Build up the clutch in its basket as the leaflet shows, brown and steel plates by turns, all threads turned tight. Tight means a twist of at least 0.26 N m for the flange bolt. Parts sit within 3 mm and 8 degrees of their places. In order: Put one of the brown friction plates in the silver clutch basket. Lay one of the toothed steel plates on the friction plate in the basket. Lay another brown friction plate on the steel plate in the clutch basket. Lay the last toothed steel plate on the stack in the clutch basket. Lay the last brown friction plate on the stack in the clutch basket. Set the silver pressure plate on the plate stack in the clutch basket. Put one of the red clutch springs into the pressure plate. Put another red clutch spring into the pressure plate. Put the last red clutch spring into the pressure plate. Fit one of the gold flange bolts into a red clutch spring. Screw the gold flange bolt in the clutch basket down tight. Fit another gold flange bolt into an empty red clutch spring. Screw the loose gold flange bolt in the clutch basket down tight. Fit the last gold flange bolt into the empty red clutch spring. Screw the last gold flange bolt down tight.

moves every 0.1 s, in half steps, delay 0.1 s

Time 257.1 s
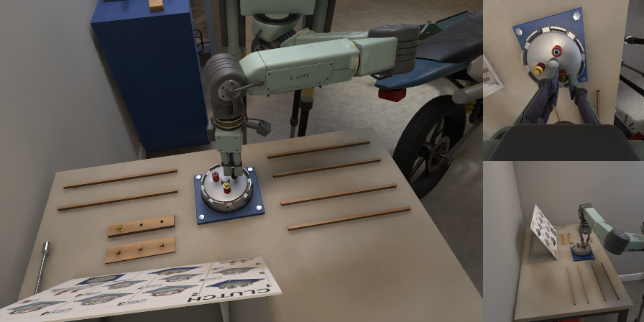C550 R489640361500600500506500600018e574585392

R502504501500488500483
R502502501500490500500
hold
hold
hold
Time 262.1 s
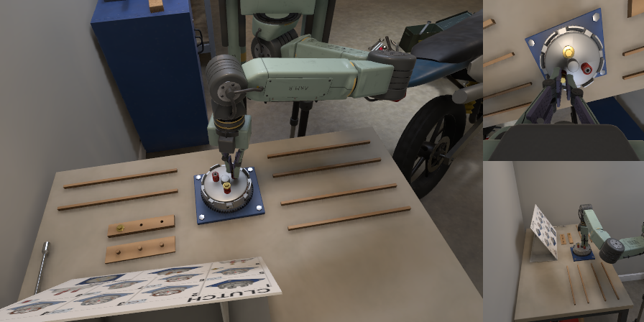C550 R488641361499600499402500518007e574597386

R501524498
R500514500
R500506500
R500500500
R500498500
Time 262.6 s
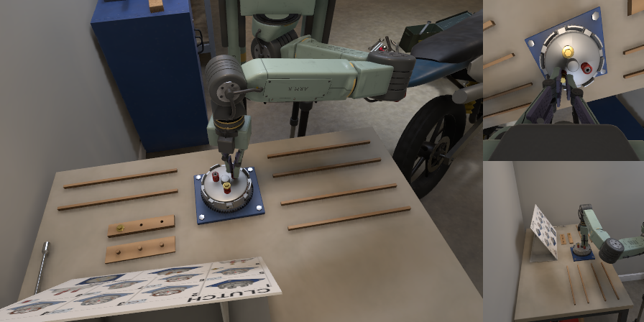C550 R488641361500600500402500519007e574597386

R500498500500500500512
hold
hold
hold
hold
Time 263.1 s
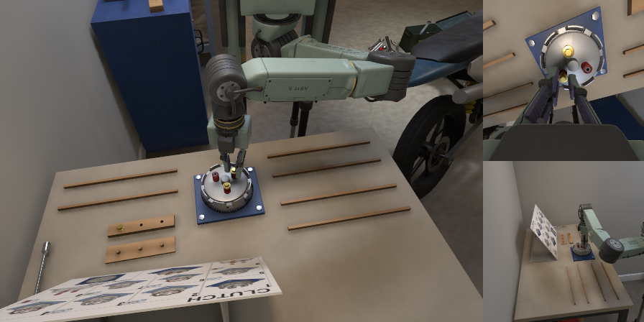C550 R489640361500600500402500519020e574597387

R500500500
R500498500
hold
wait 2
R491490496500496500500
R478480490500490500500
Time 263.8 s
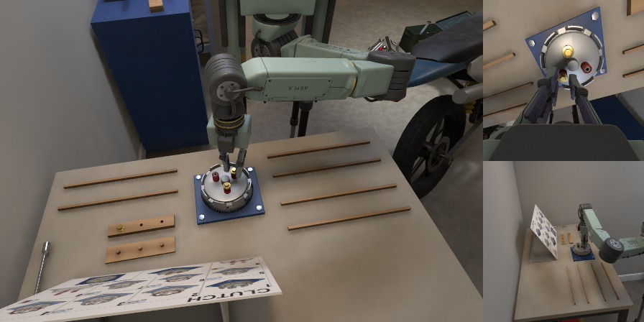C550 R488640361500600500402500519020e573596386

R453484481500468500500
R432496472500446500500
R424506469500432500500
R429510470500428500500
R434512473500428500500
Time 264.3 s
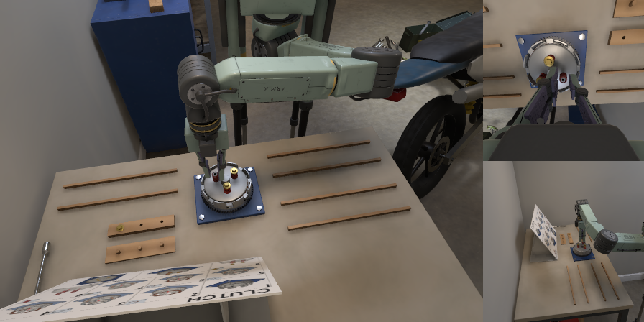C550 R475637355500600500401500484020e561590380

R436512474499426502500
R438512474497426501500
R441510473497426501500
R444510475499428502500e442510479
R443510477499428502500e445518478
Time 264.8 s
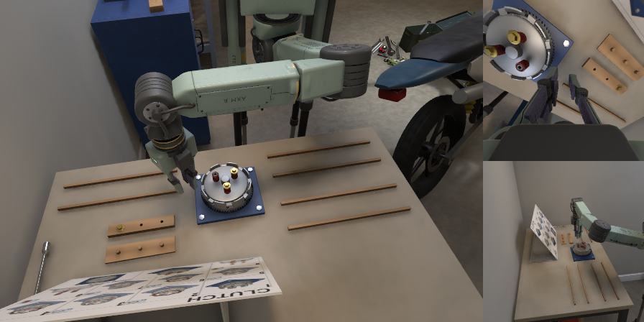C550 R459640348500600500433501426020e544585375

R443512477500428500500
R442512476498428499500
R440510475497428501500
R437510475499426502500
R436512474499426502500
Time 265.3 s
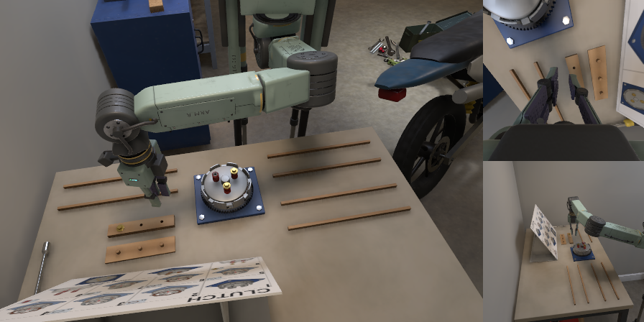C550 R443643342501600500493501400020e528587372

R432512472497428501500
R425516468497430501500
R426518470499436502500
R442524476499456502500
R462526485497478501500
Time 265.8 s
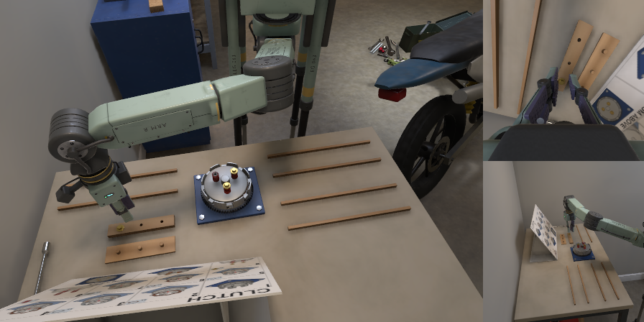C550 R425647334500600501555501416020e507589371

R484520492
R495510497500498500500
R501502498500500500500
hold
hold
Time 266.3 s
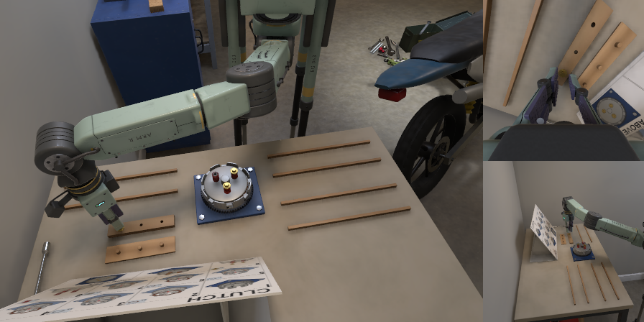C550 R420651332500600500563500423020e501592372

hold
R500502500
hold
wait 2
R500514500500502500500
R498528499
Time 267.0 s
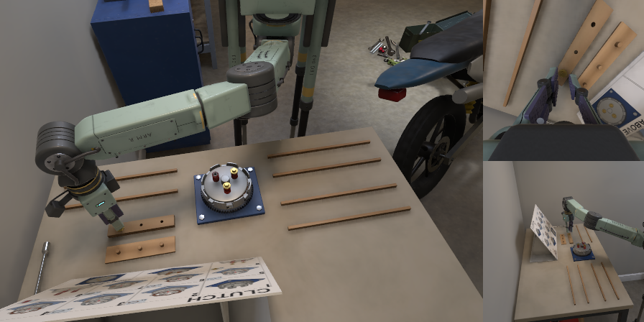C550 R420651332500600500563500422020e501592372

R498534499500502500500
R497526501
hold
R500504500
hold
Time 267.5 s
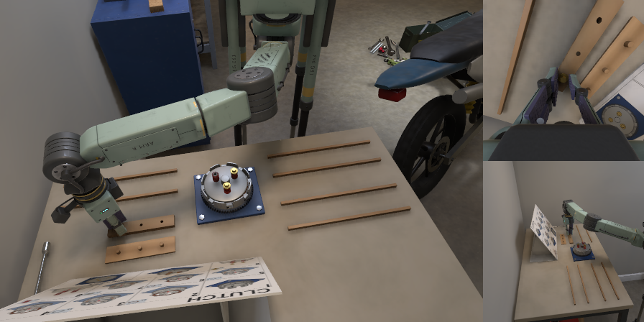C550 R419657332500600500562500422020e501595371

R500500500500500500481
hold
hold
hold
hold
hold
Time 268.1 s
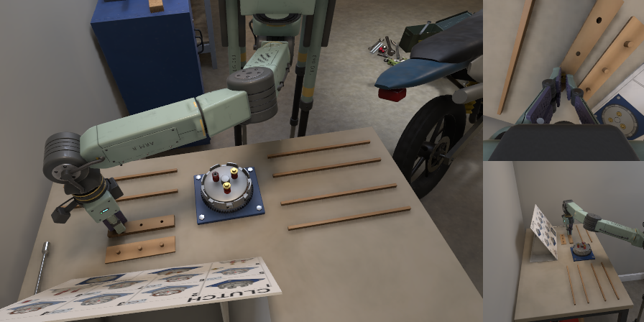C550 R419657332500600500562500422008e501595371

hold
hold
hold
hold
R500486500
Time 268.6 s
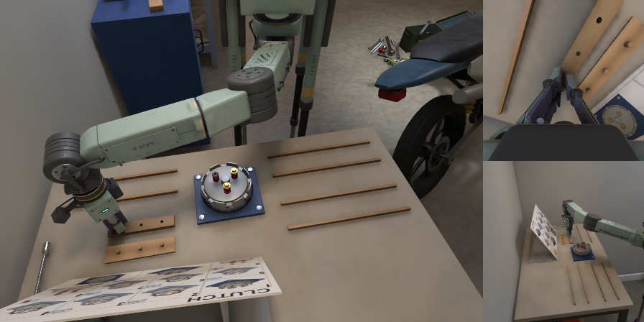C550 R419657332500600500562500422007e501595371

R500466500500496500500
R503440502500476500500
R509420504500452500500
R521410509500432500500
R533416515500424500500e531456511
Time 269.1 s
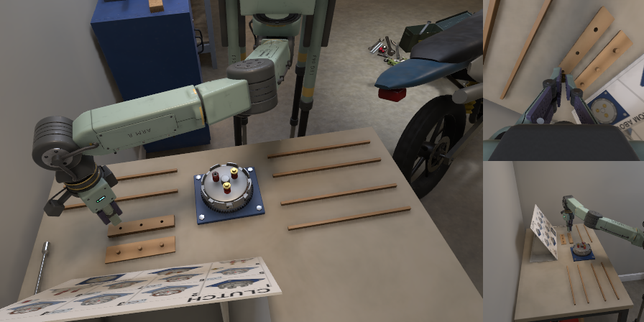C550 R420646333500600500575500434006e501589372

R551434524500418500500e556466506
R567458530503416499500e573486498
R575480532503414499500e583498495
R572494533503416499500e582504496
R575500535501414498500e584504500
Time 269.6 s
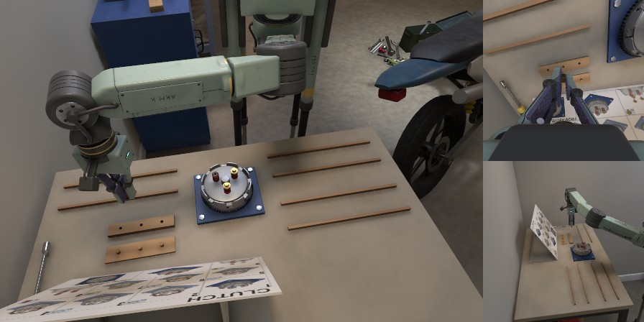C550 R436631340499600499600501509006e522582373

R575502535501416498500e582506503
R576502533503416499500e581498512
R575502535503416499500e581508512
R580502538503416499500e583504519
R586502540503418499500e586488533
